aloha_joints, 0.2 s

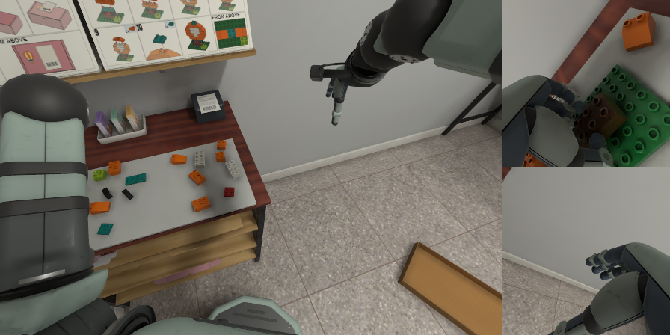R joints 154 14 41 96 46 -22 -11, 550 -116 1104, 0 0 -100, 100 0 0, 81, tips 13 -10 103, 18 89 104, 3 90 105, -11 90 102. L joints 118 17 -43 96 7 -19 79, 346 609 828, 1 1 -100, 43 -90 0, 17, tips 14 -19 91, 14 -58 91, 5 -38 53, -8 -36 47. Torso joints 673. Base. Camera 128 11 1399, 60 8 -79, 14 -99 0
[2.066, 0.293, -0.746, 1.669, 0.123, -0.328, 1.378, 0.21, 0.014, -0.019, 0.091, 0.014, -0.058, 0.091, 0.005, -0.038, 0.053, -0.008, -0.036, 0.047, 2.680, 0.246, 0.723, 1.672, 0.811, -0.378, -0.192, 1.00, 0.013, -0.010, 0.103, 0.018, 0.089, 0.104, 0.003, 0.090, 0.105, -0.011, 0.090, 0.102, 0.673, 0.000, 0.000, 0.000]

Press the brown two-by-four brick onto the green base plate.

[2.046, 0.303, -0.734, 1.659, 0.124, -0.322, 1.385, 0.01, 0.015, -0.032, 0.086, 0.016, -0.045, 0.086, 0.005, -0.037, 0.053, -0.008, -0.036, 0.047, 2.678, 0.241, 0.724, 1.668, 0.811, -0.380, -0.191, 1.00, 0.013, -0.010, 0.103, 0.018, 0.089, 0.104, 0.003, 0.090, 0.105, -0.011, 0.090, 0.102, 0.673, 0.000, 0.000, 0.000]
